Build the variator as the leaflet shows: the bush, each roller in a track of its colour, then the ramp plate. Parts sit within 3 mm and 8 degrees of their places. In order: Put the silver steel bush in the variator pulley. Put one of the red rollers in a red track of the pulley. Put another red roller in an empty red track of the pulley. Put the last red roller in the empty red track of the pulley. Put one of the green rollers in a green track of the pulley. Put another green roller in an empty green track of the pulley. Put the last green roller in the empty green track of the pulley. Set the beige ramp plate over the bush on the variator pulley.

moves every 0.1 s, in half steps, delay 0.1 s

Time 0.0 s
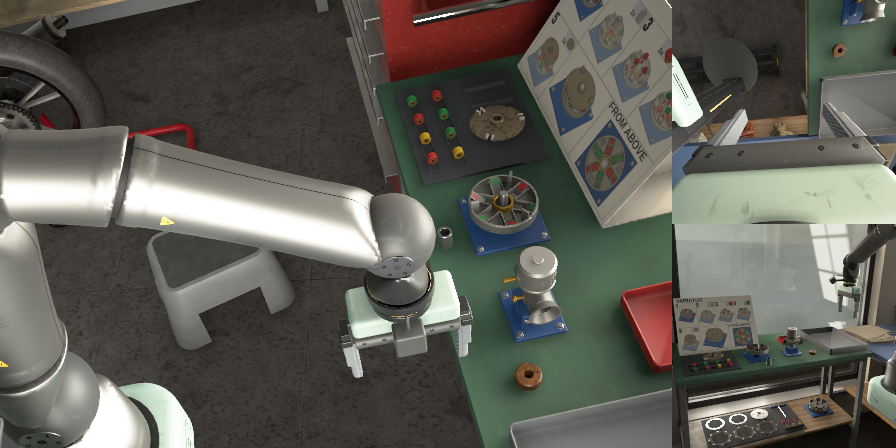C551 R494701357500600500599500516110e412605353

hold
B500496500
B500485500
B501471500
B501457500
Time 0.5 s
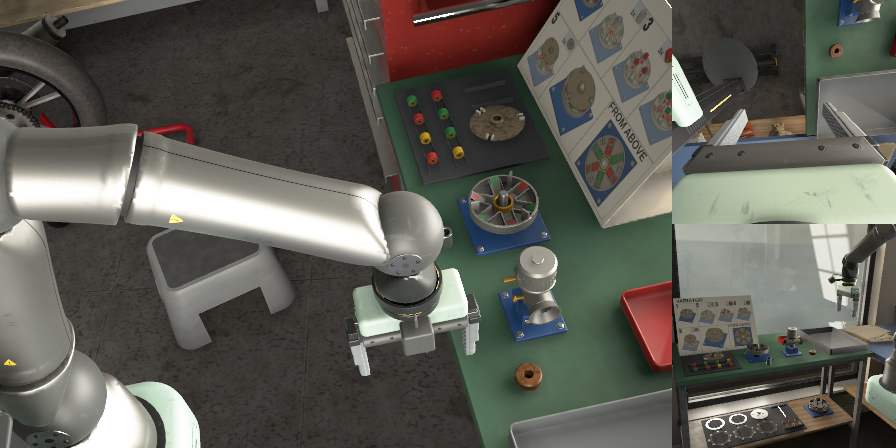C551 R498701358500600500599500516110e414605353

B500448500
B501442500
B501441499
B501444499
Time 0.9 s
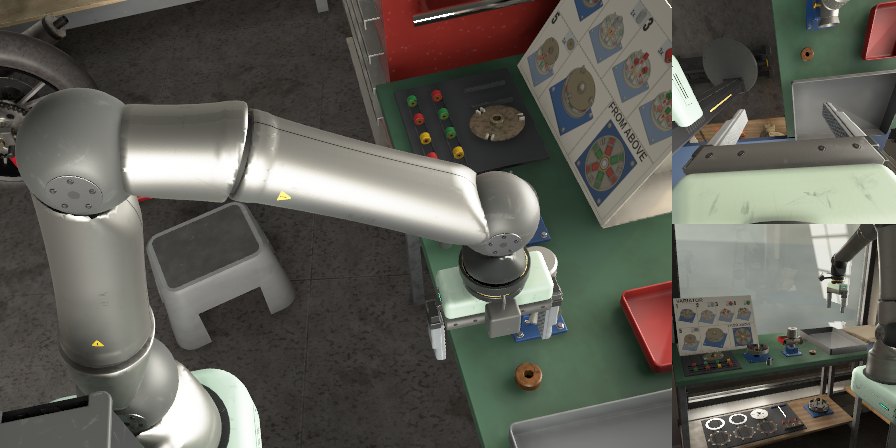C551 R521701362500600500599500516110e435605357

B501451500
B500461500
B501474500
B501489500
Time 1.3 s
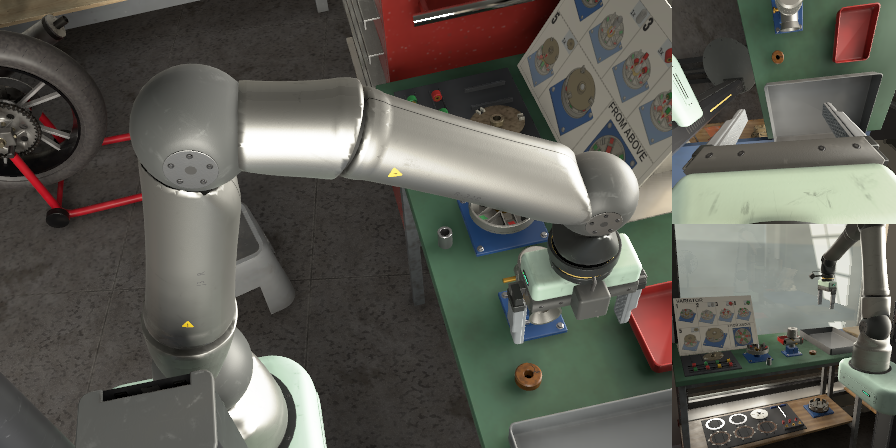C551 R542701365500600500599500515110e457605360

hold
hold
hold
hold
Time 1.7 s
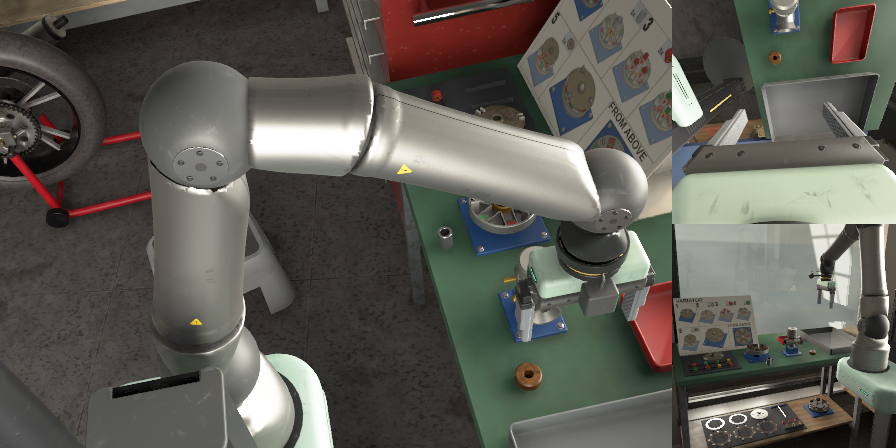C551 R542701365500600500599500515110e460605361

hold
hold
R493500510500504500460
R487498521500510500460
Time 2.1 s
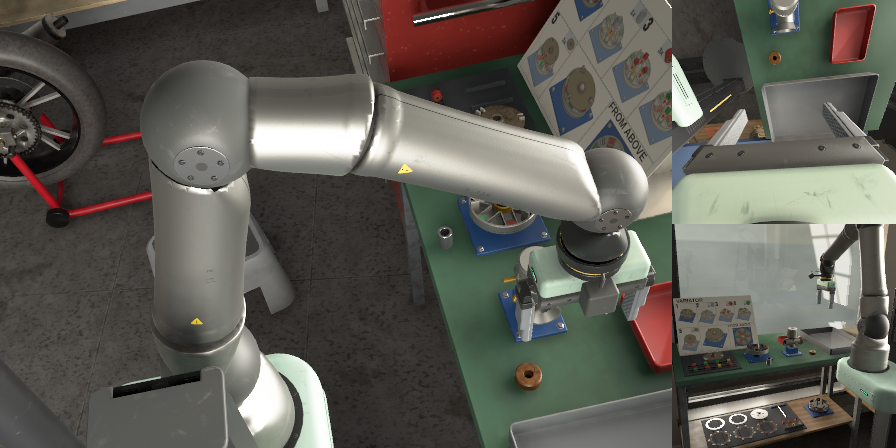C551 R542701365500600500599500515110e460605361

R478498532500526500460
R474498539500544500463
R474498542500554500500
R475498538500558500500
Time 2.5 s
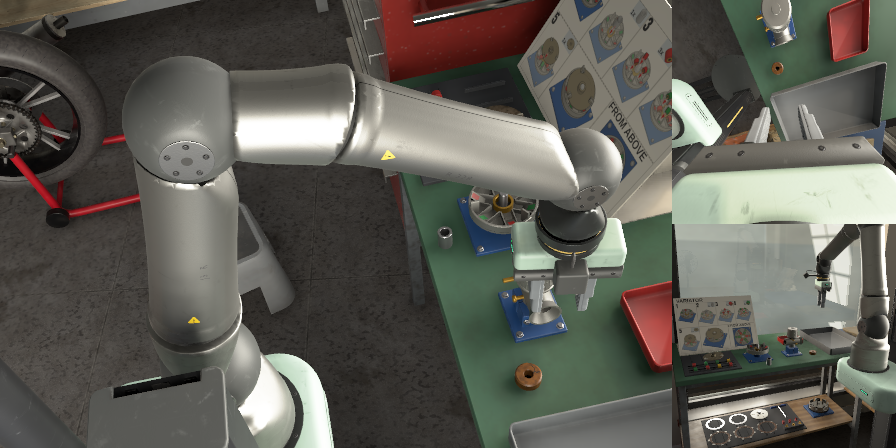C551 R538700373500600499600500490040e456605362

R477498536501560501500
R477496536501560501500
R477498536500560500500
R475498535500560500500
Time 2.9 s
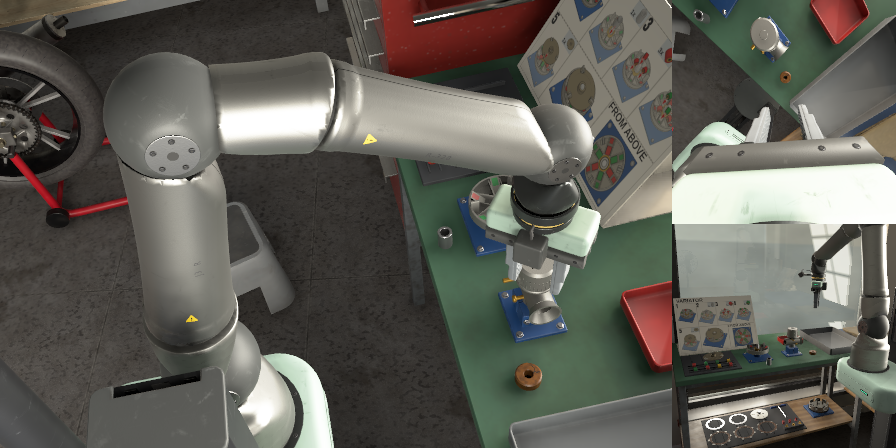C551 R532700381500600500585500447040e452604363

R477498536500560500500
R477498536501560501500
R477498536501560501500
R475498535500558500500
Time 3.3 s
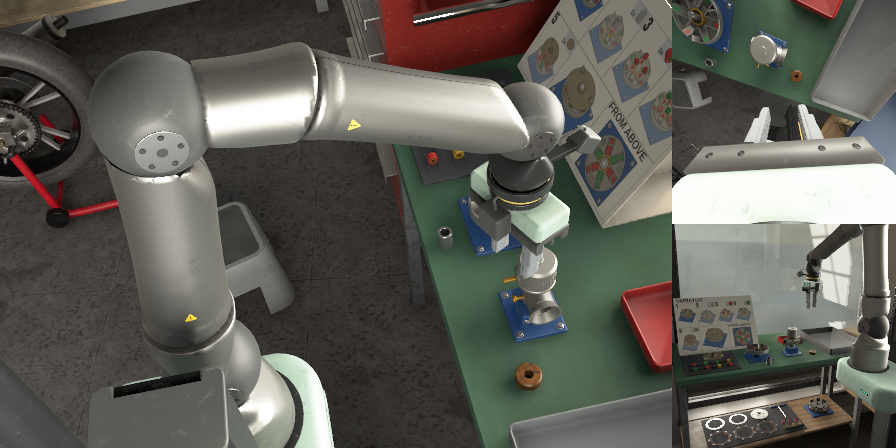C551 R527699389500600500553500415040e449603363

R474498539500554500500
R475498541500546500500
R480498531500528500500
R487498518501512501500
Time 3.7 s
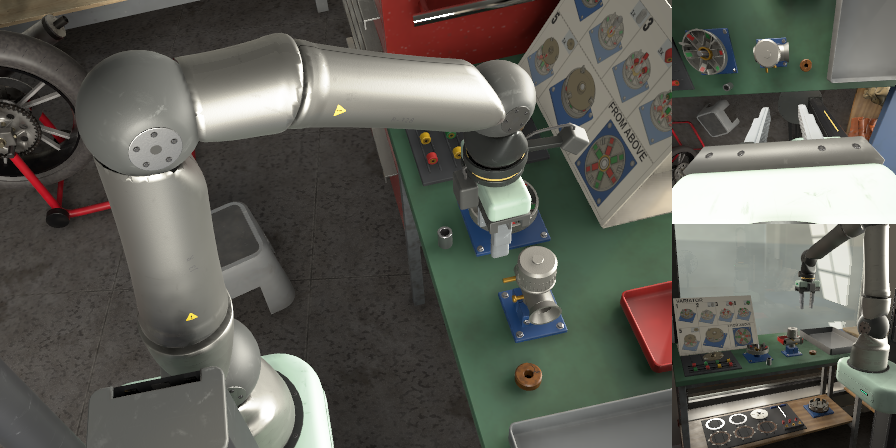C551 R522699398500600499518499402040e447603363

R494498508
R499500504
hold
hold
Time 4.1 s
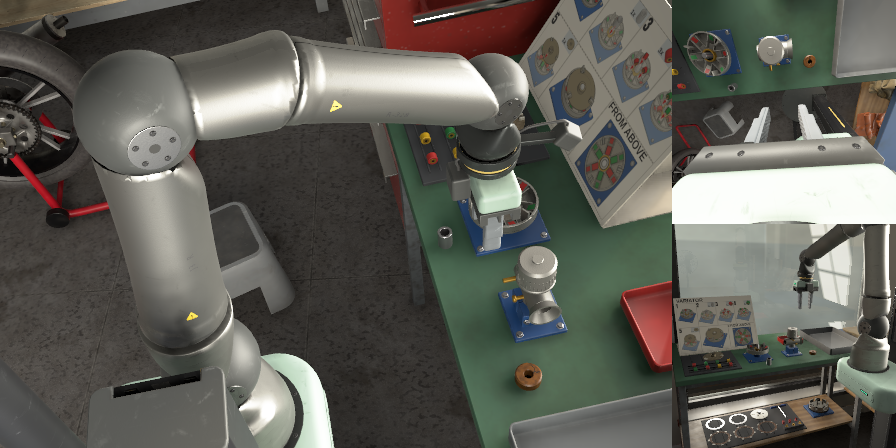C551 R521699400500600500515500401040e446603363

hold
R498510510
R494522523
R491538539
R488552556
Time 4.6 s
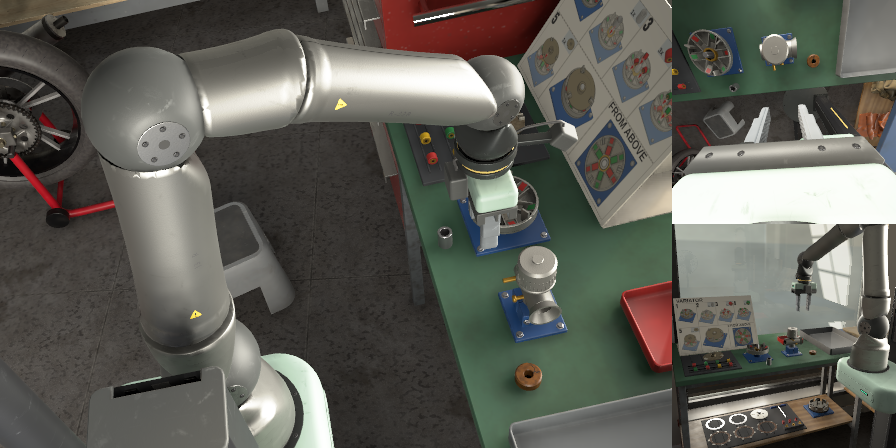C551 R520702403500600500515500401040e448603364

R486566569
R483570575
R482572576e552518542
R485572576
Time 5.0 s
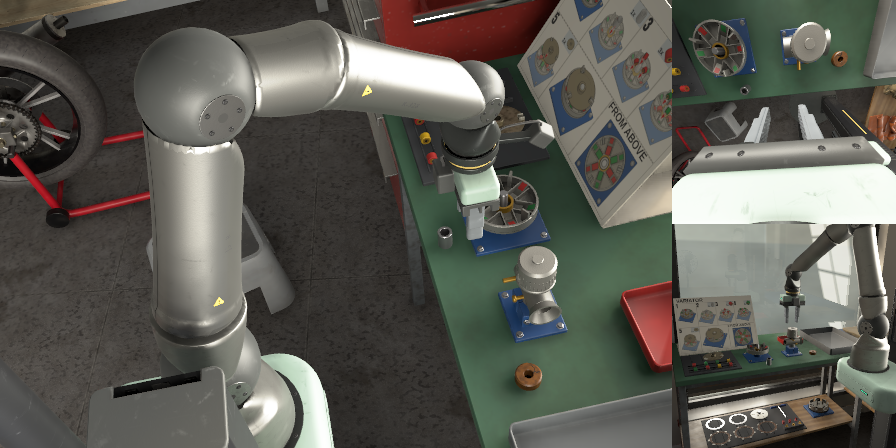C551 R517716418500600500515500401040e456605372

R486572575501498499500
R482572576
R483570572
R486566566500500500500
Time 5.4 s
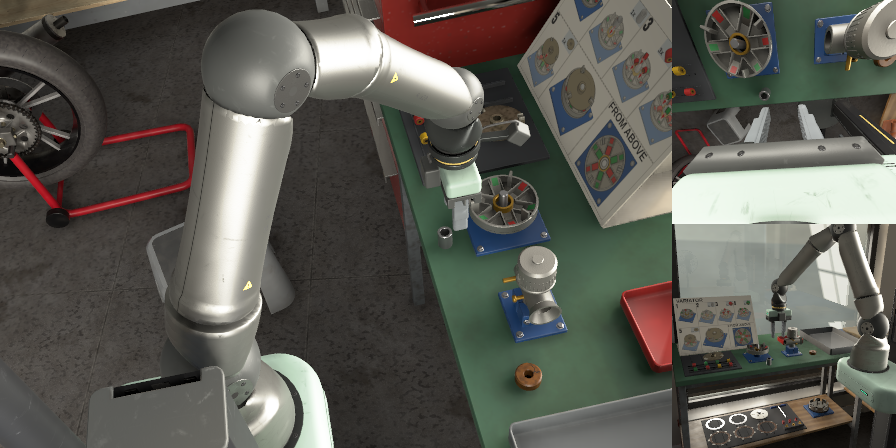C551 R513733435500600500516500401040e468611384

R489558549
R492548530
R498532513
R500518503
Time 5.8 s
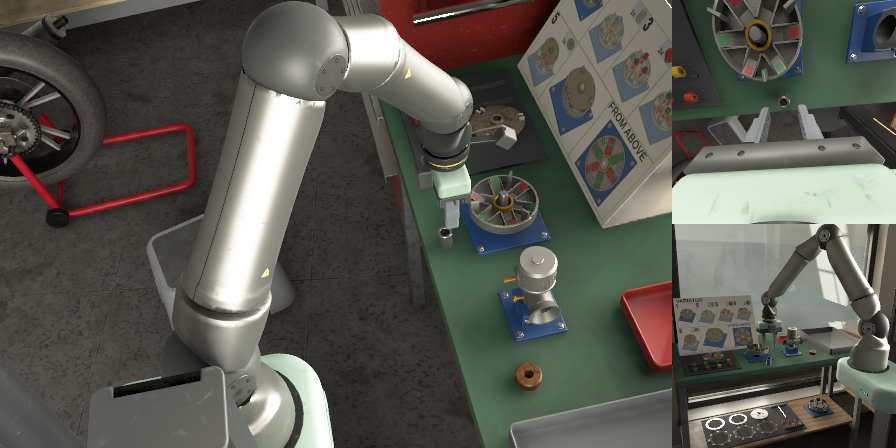C551 R511745444500600500516500401040e474618395

R500508500
R500504500
R500502500
hold
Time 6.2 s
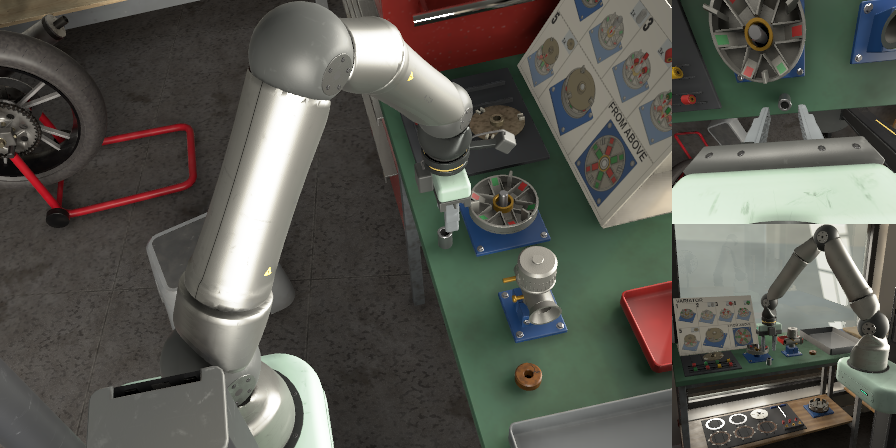C551 R511746445500600500516500401040e476620397

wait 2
R496512499
R493526498
R496536499
R497538497
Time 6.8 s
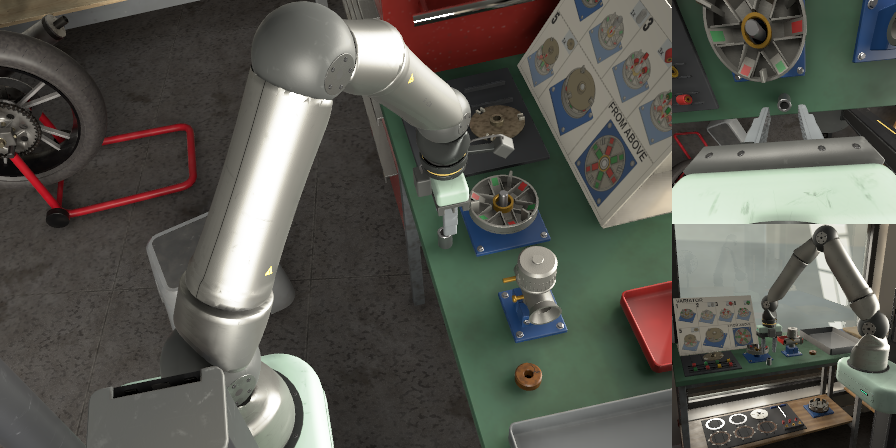C551 R510749444500600500516500401040e476621398

R497534500e518516513
R499526501
R500514500
R500504500
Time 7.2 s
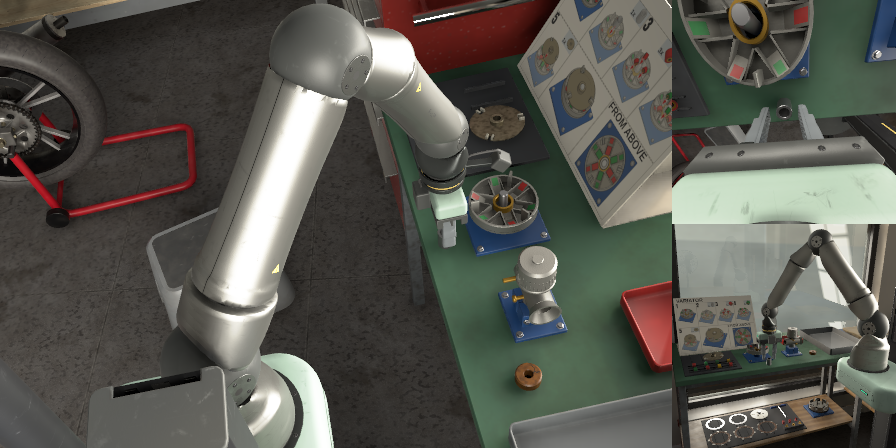C551 R510757444500600500516500401040e480624401

hold
hold
R500500500500500500460
hold
hold
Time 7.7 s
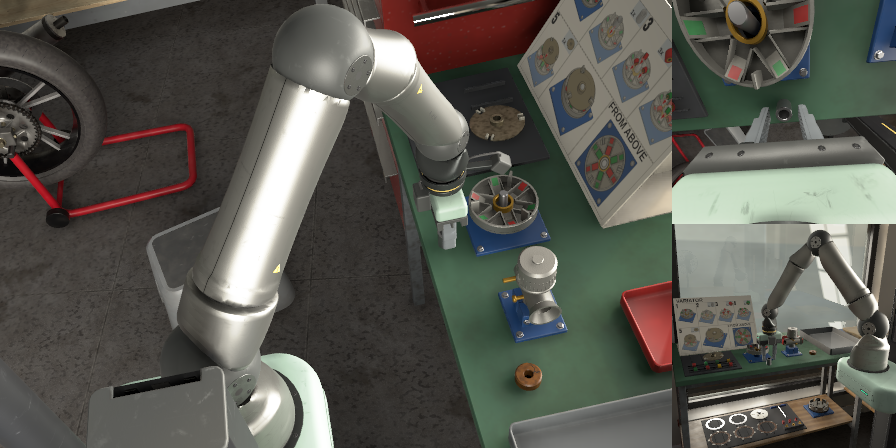C551 R510757444500600500516500401035e480624401

hold
R500496500
R500490500
R500482500
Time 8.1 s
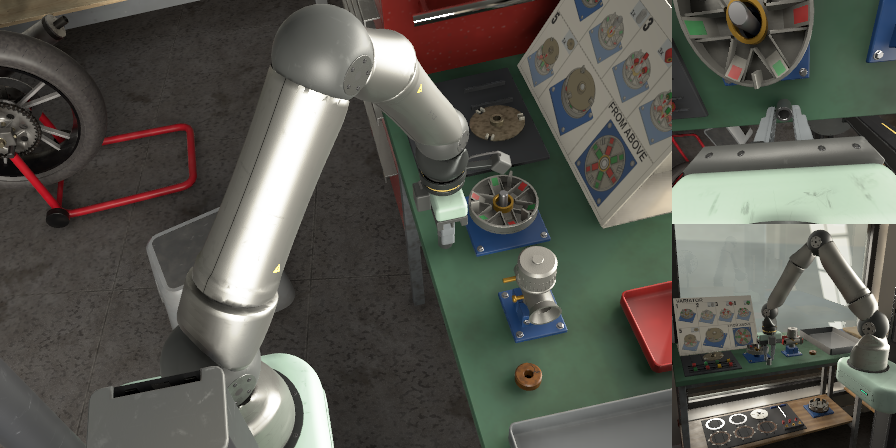C551 R510757444500600500517500401023e480624401

R500476500
R500462500
R500442500
R506430503
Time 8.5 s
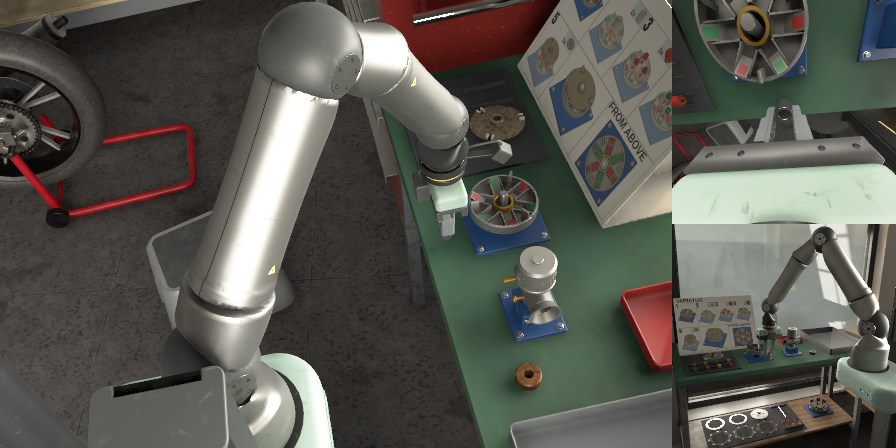C551 R510750444500600500516500401023e477621399

R521430510
R545446520
R569466528
R579484532
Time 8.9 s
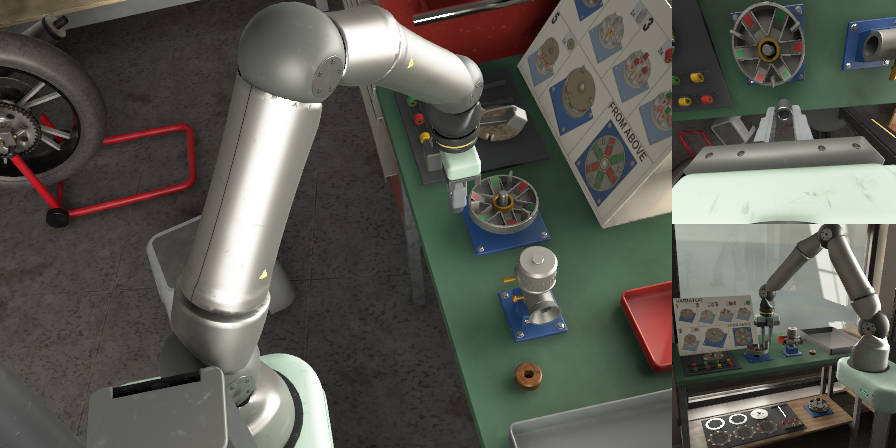C551 R517736447500600500517500401023e474617394

R574492531500498500500
R560500525e538530513
R545508518
R525512512
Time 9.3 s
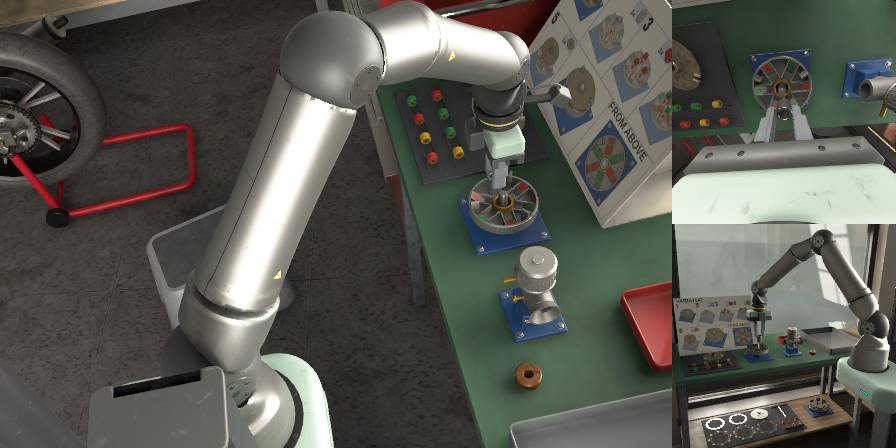C551 R532735453499600500517500401023e482624397

R510514504
R501512499
R500508500
hold
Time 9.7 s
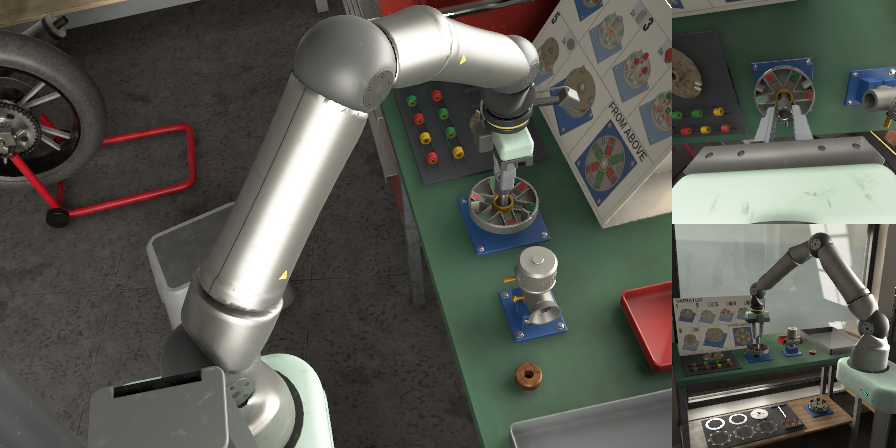C551 R534738454500600500517500402023e485626399

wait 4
R499500499
hold
hold
hold
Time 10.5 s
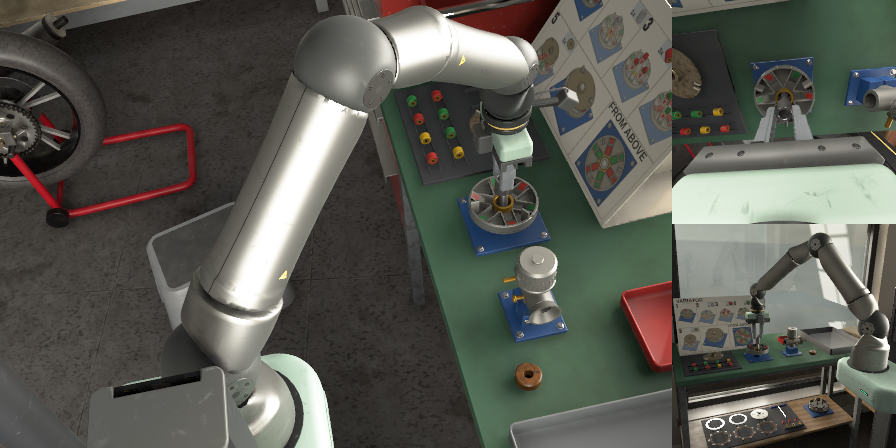C551 R534738454500600500517500401023e485627399

R500500500
R501504499
R501508499
R501510499
R500512500
R500512500
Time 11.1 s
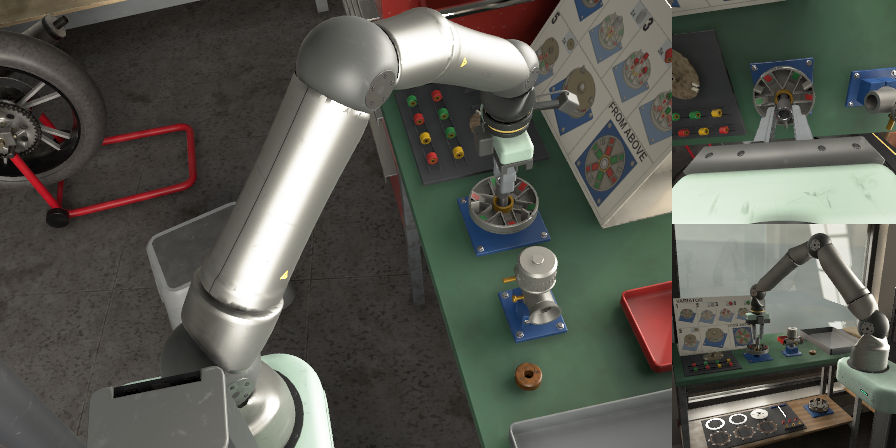C551 R534739454500600500517500401023e486627399

R497512500
R497510500
R499510499
R499512499
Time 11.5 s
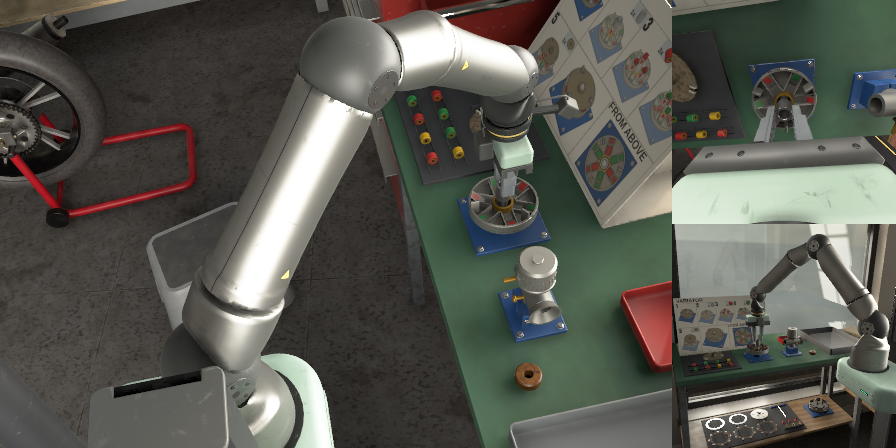C551 R534742454500600500517500401023e486628400

R497512500
R497510500
R497510500
R497512500
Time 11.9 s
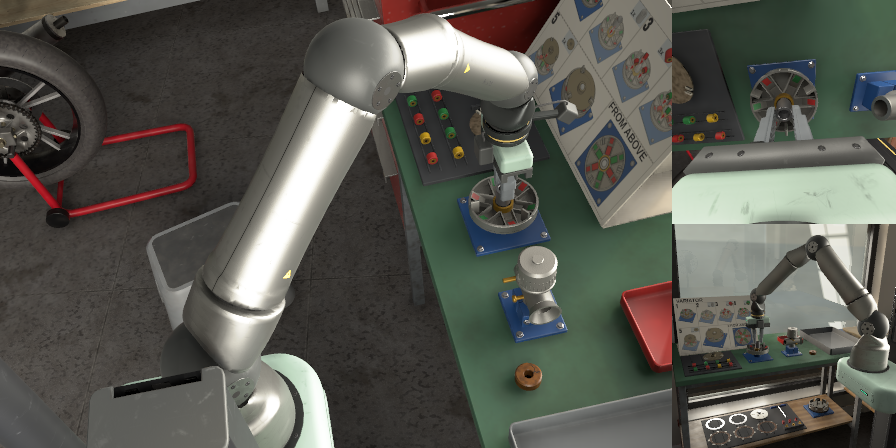C551 R535744454500600500517500401023e487629401

R499512499
R499510499
R497510500
R497512500
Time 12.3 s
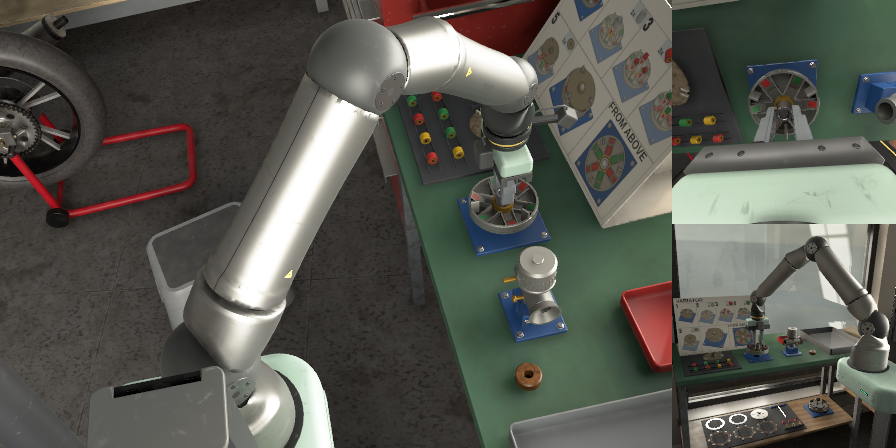C551 R535747454500600500517500402023e488630402

R497512500
R497510500
R499510499
R497510497
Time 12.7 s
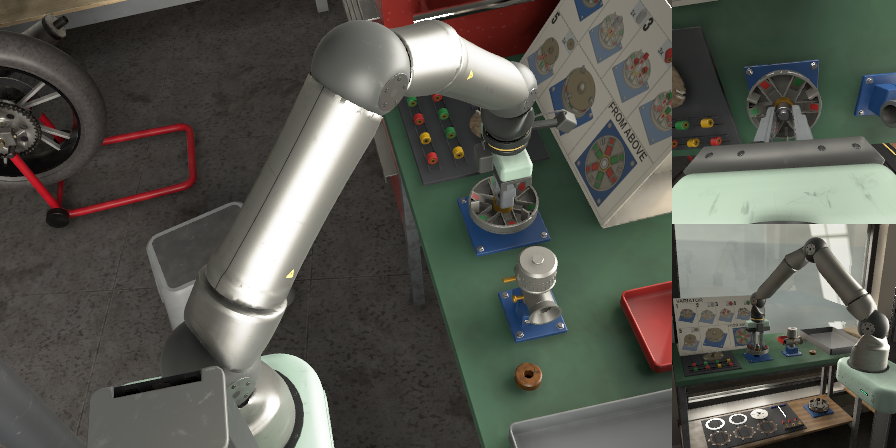C551 R535749454500600500517500401023e489631403

hold
R497504500
hold
hold
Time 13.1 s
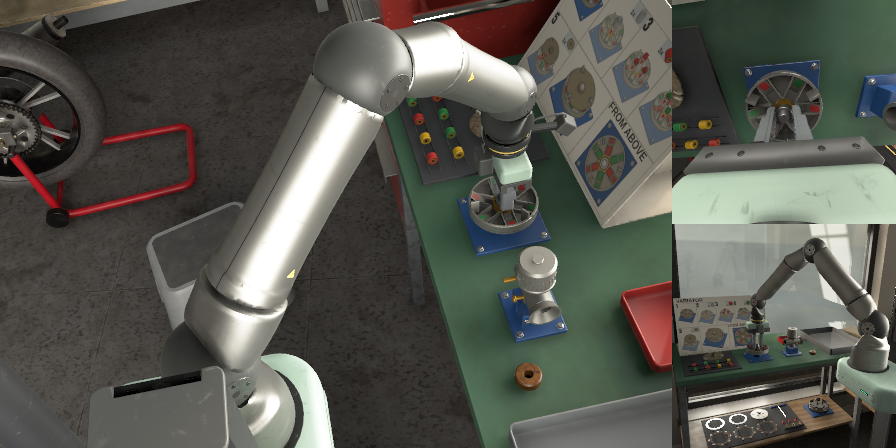C551 R535750454500600500517500401023e489632403

hold
R497500497500500500510
R497500497500500500506
R499500499
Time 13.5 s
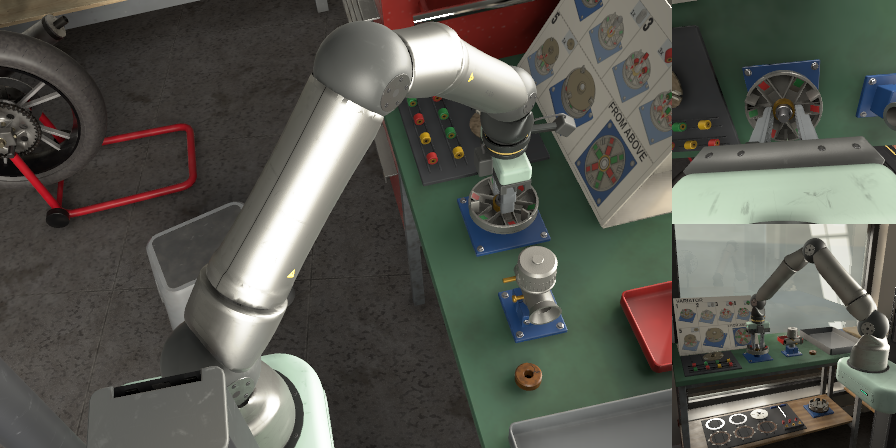C551 R534750454500600500517500401031e489632403

hold
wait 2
R500492500
R500484500
R499472501
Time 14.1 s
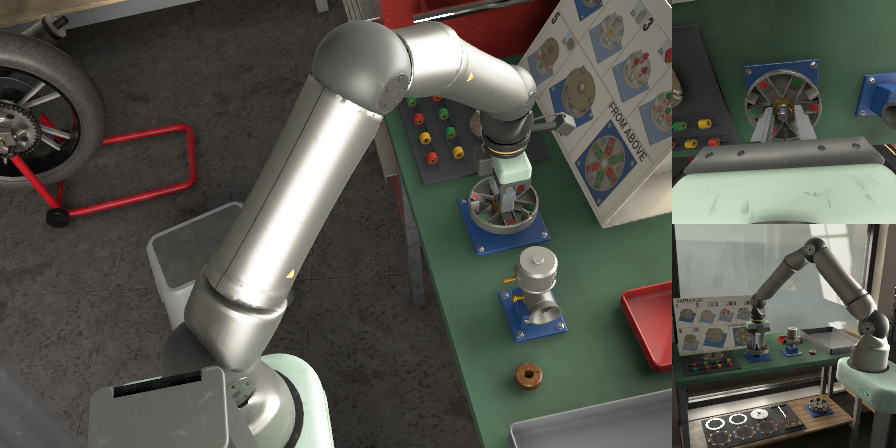C551 R534749454500600500517500401029e489631403

R499462504
R487464518
R473476538
R457488562
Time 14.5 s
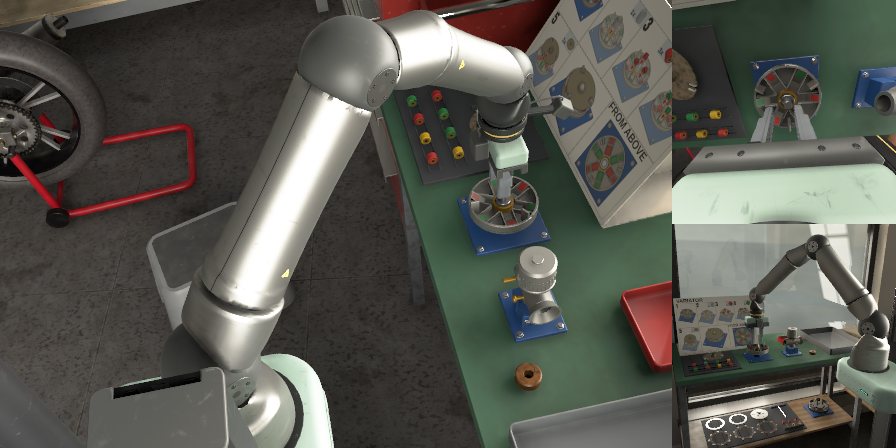C551 R532742456500600500517500401029e486628402

R444496577e482512537
R436500587
R435502588
R435506588
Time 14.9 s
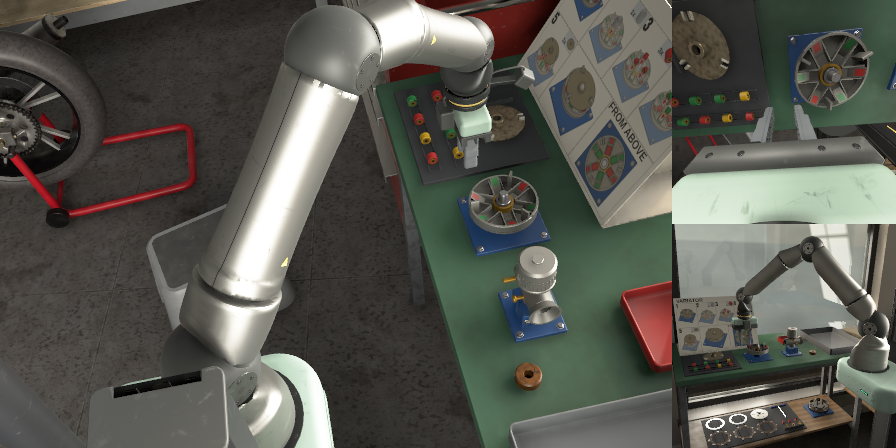C551 R520741474500600500517500401029e481630409

R442512581
R460526556
R477538531
R493534513
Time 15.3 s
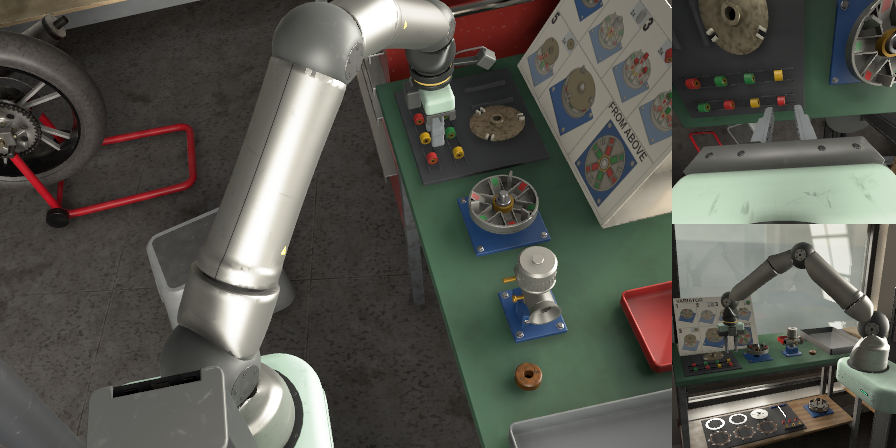C551 R509746488500600500517500401029e477636420

R499520504
R500510500
hold
R501502499
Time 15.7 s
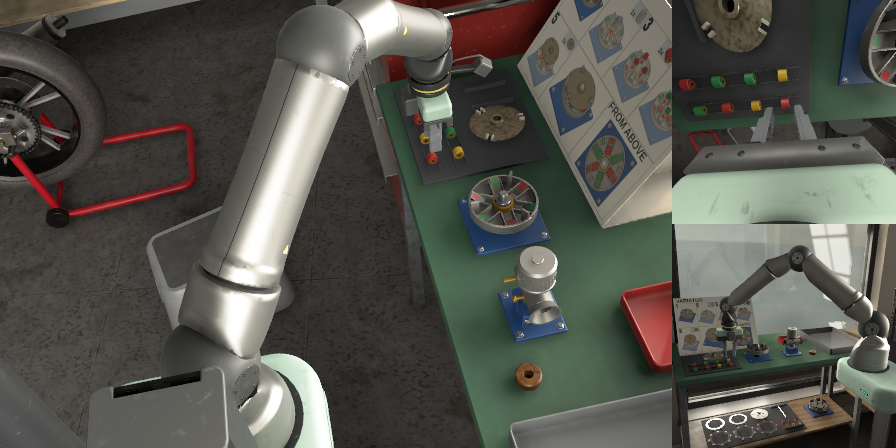C551 R508750490500600500517500401029e477639422

R501500499
hold
hold
R499510499500500500496
R494520497
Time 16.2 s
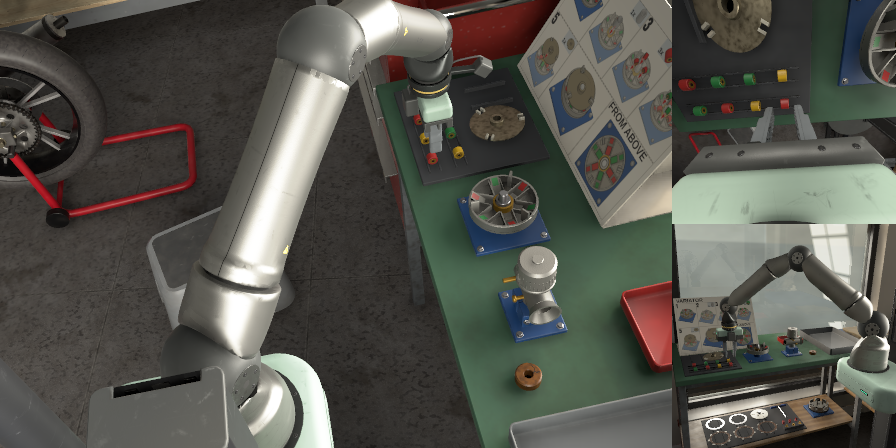C551 R509750489500600500517500401029e477639422

R494530497
R496536496
R499532499
R499522501
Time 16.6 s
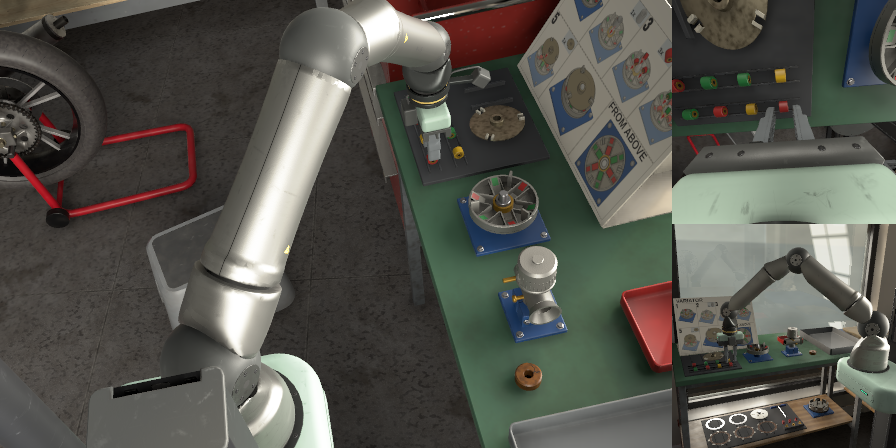C551 R508756489500600500517500401025e478642424

R499510501
hold
hold
hold
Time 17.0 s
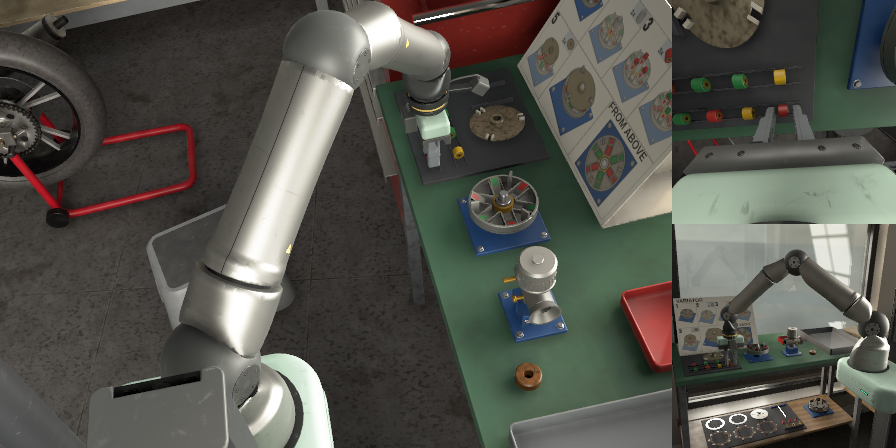C551 R507759489500600500517500401025e478643425

R500500500500500500475
hold
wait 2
R500498500
R500492500
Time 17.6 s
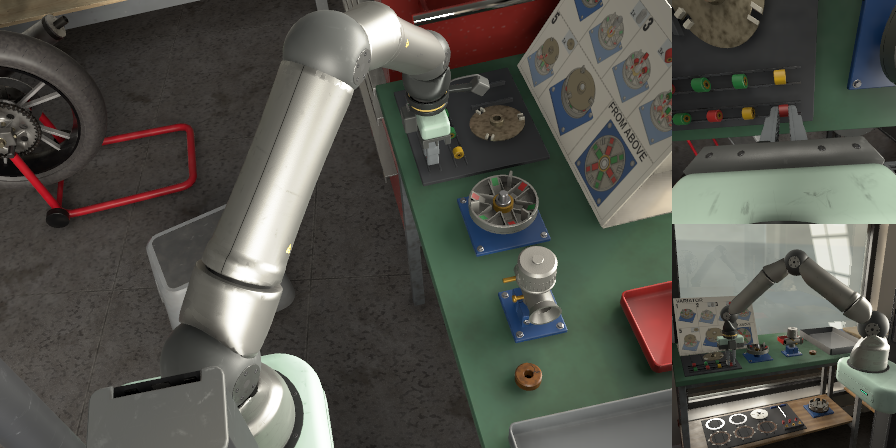C551 R507759489500600500517500401013e478643425

R500480500
R501462499
R503444497500502500500e498472477
R512434483500512500500
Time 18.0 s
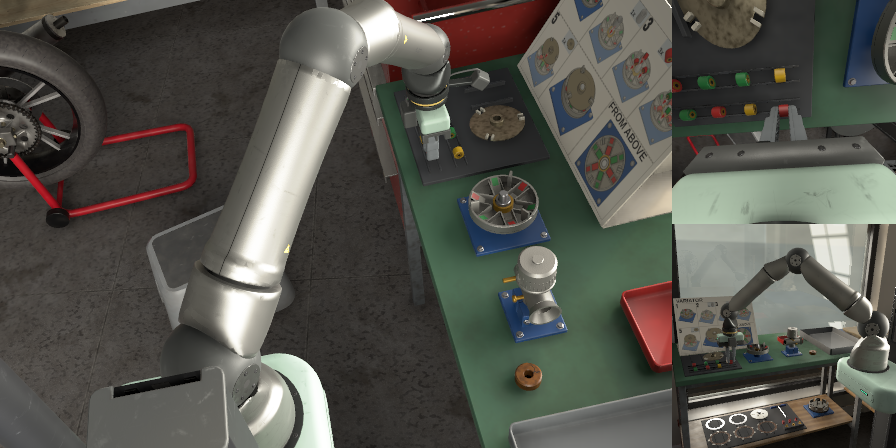C551 R508754489500600500517500401013e477641423

R523432466500524500500
R533450445499534501500
R545474429499538501500
R551492420500540500500
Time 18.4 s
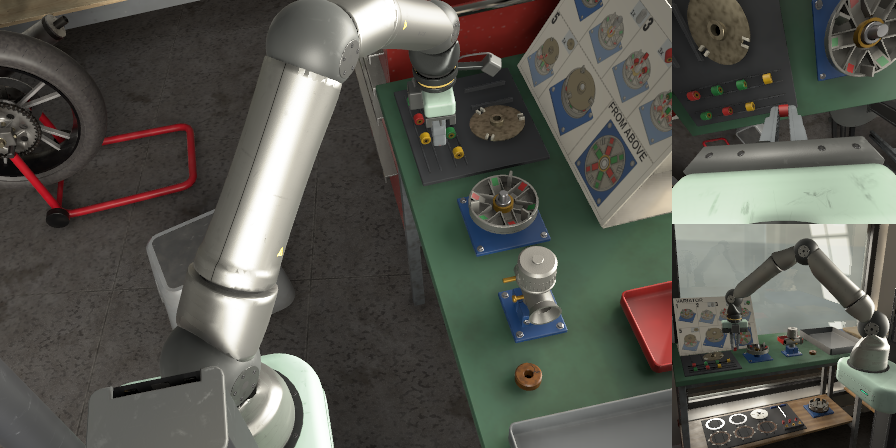C551 R512741482500600500501500400013e476632415

R551498417500538500500
R548504423500532500500
R543508433500526500500
R533518448499516499500
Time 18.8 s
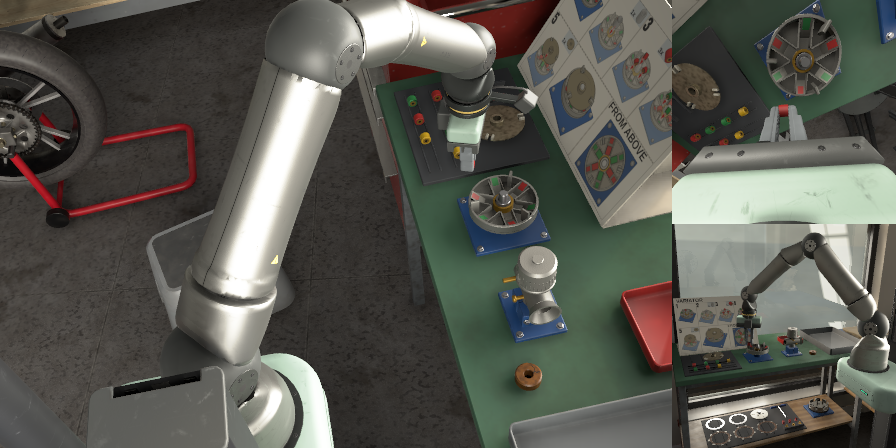C551 R523740464500600500473500404013e477627407

R519526468
R509524486500502500500
R503518497
R500510500
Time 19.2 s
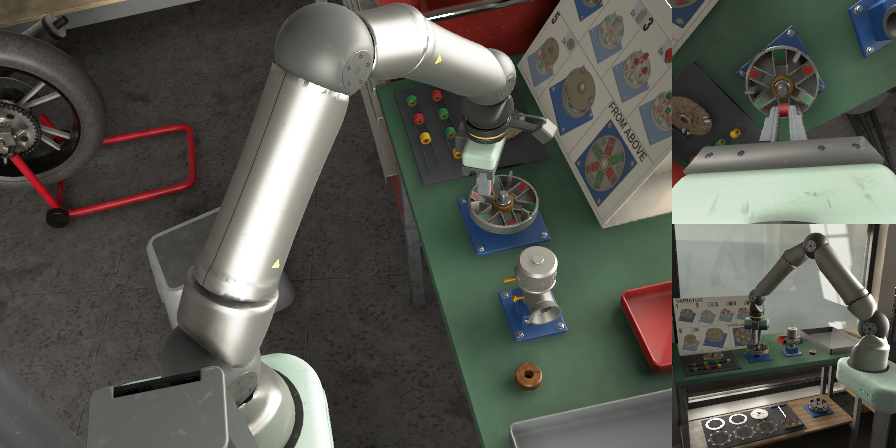C551 R528745456500600500466500406013e480627406

R500504500
R500502500
hold
hold
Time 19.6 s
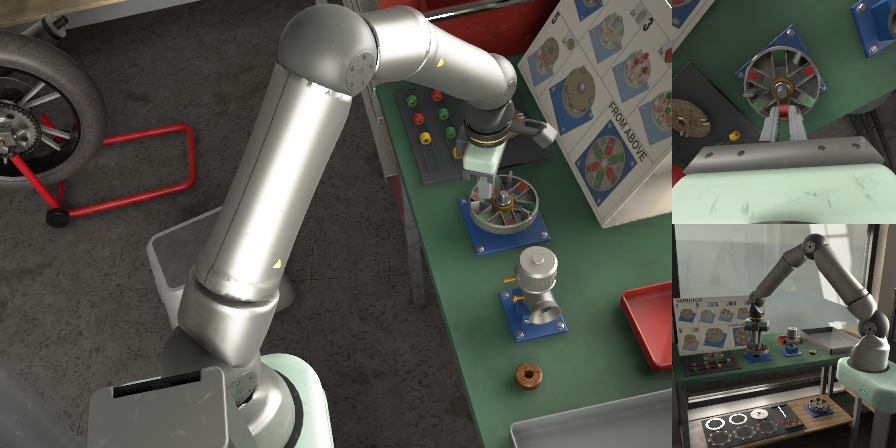C551 R528746456500600500466500406013e481628406

hold
R500502500
R500506500
R500510500e509506497
R500510500
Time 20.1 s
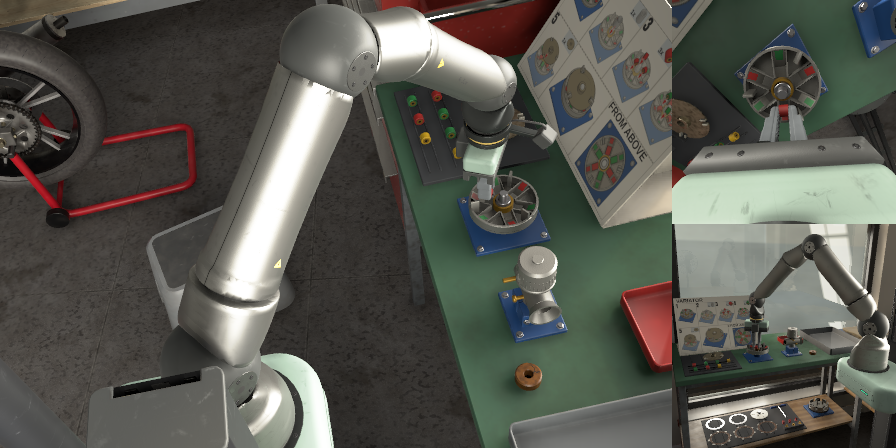C551 R528747456500600500466500406013e481628407

R500510500
R499510501
R500512500
R500510500
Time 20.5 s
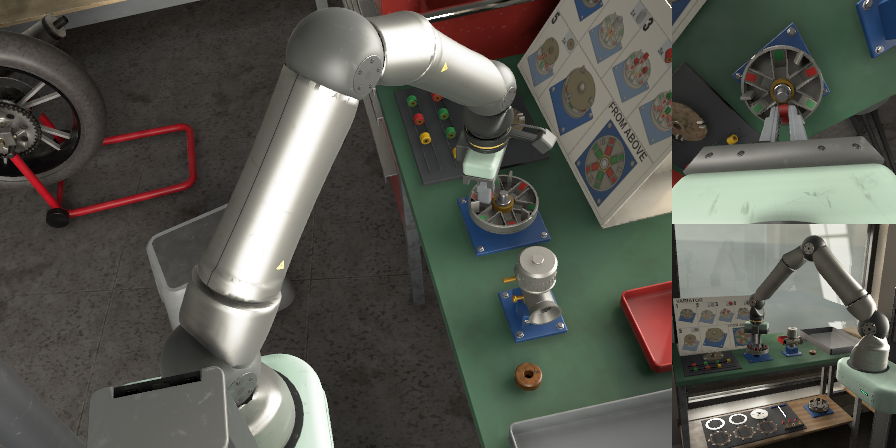C551 R528749456500600500466500406013e482630407

R500508500
hold
hold
hold
R500500500500500500510
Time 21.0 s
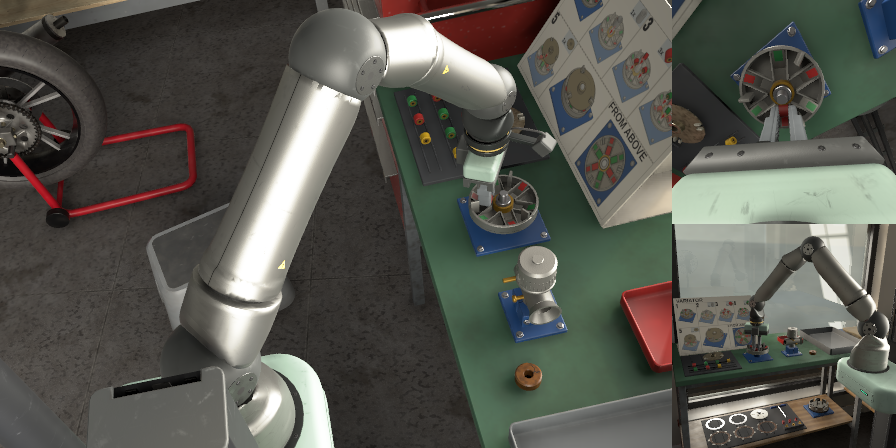C551 R528751456500600500466500406013e483630407

R500500500500500500503
hold
hold
hold
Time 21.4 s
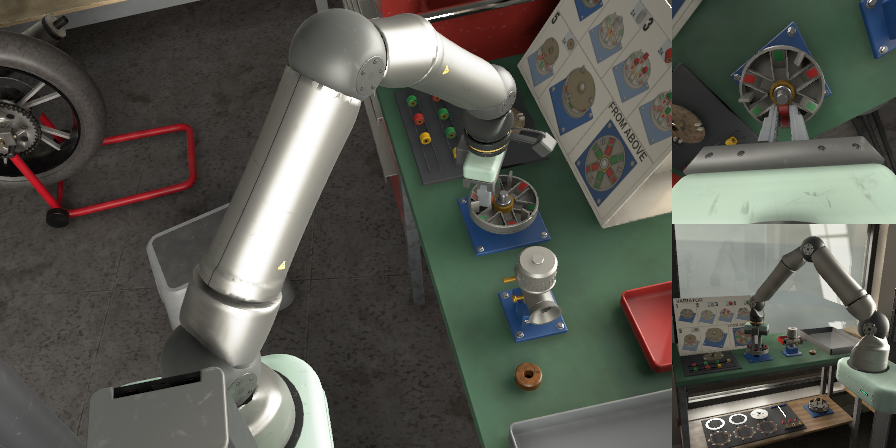C551 R528751456500600500466500406016e483630407

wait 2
R500492500
R500484500
R499474499
R499468501
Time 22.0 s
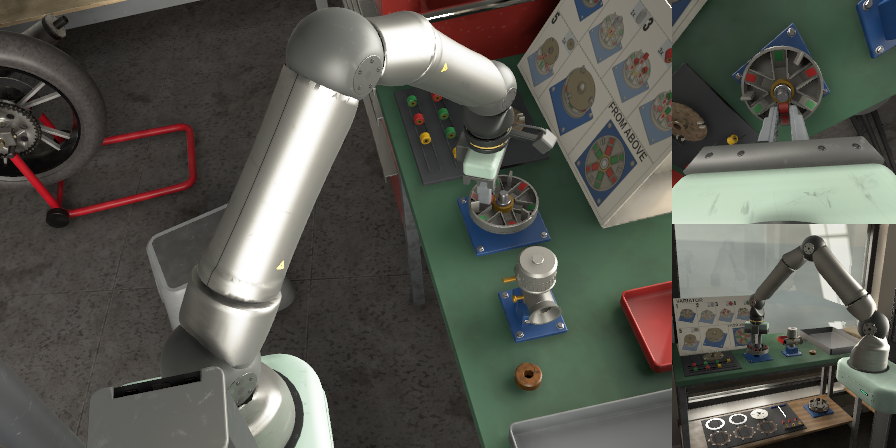C551 R528748456500600500466500406016e482630407

R494464514499498501500
R487466532499496501500
R475482560500488500500
R468494582500480500500
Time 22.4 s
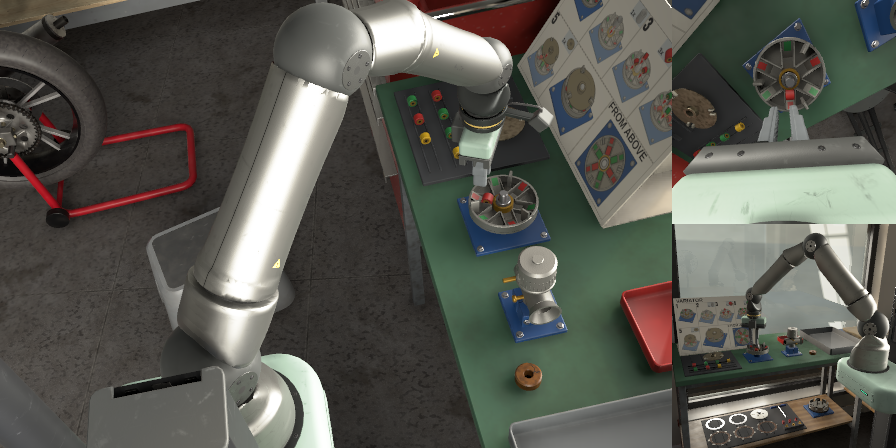C551 R526741461500600500468500405016e479627406

R463502594500476500500
R462500598500472500500
R460500597500470500500
R460500597500470500500e498542547
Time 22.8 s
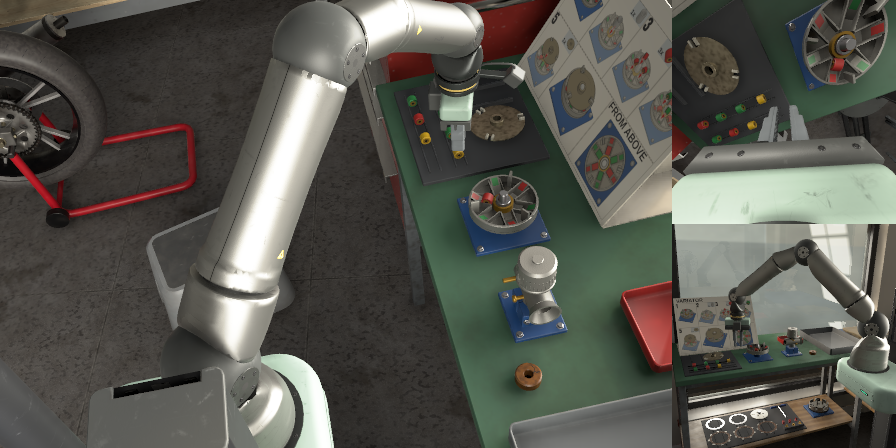C551 R518741482500600500487500401016e477633416

R462500598501470499500
R462502598503470500500
R462508593500474500500
R466514583500480500500
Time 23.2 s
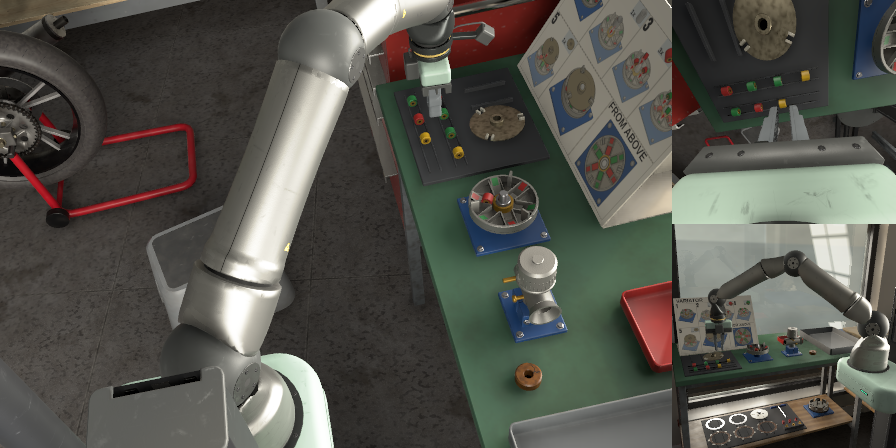C551 R509741504500600500510500400016e476644427

R476528559
R488538531501496499500
R496532513
R499518504
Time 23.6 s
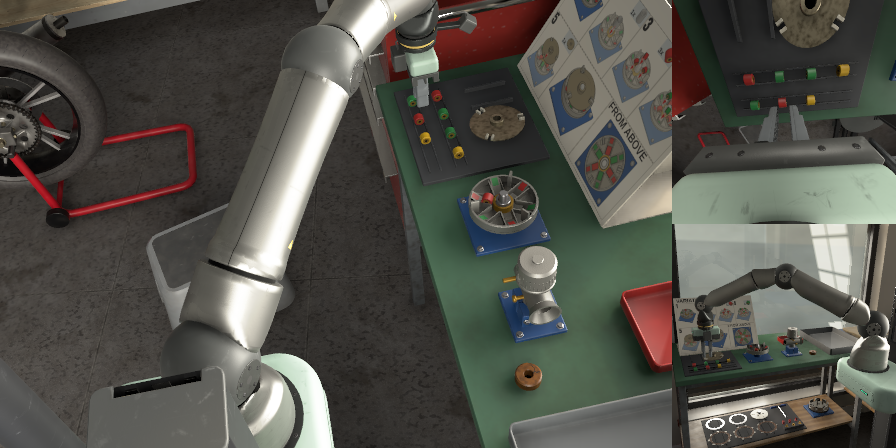C551 R505748514500600499517499401016e474656436

R503510500
hold
R500502500
hold
